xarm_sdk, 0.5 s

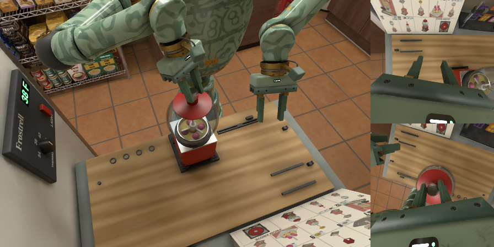R 426 -183 344, 33 19 -93, 49 -87 0, 29. L 519 10 260, 55 -16 -82, -27 -96 0, 46. Base. Camera 787 -321 792, -53 16 -84, 34 94 -4
right.set_servo_cartesian([425.7, -183.1, 343.6, -179.7, -22.2, 29.1])
right.set_gripper_position(224)
left.set_servo_cartesian([518.5, 10.2, 260.0, 179.9, -34.8, -15.6])
left.set_gripper_position(356)
base.move(0.0, 0.0, 0.0)

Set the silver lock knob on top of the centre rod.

right.set_servo_cartesian([426.0, -183.3, 345.9, -180.2, -21.9, 29.3])
right.set_gripper_position(355)
left.set_servo_cartesian([518.7, 10.1, 259.9, 179.9, -34.8, -15.6])
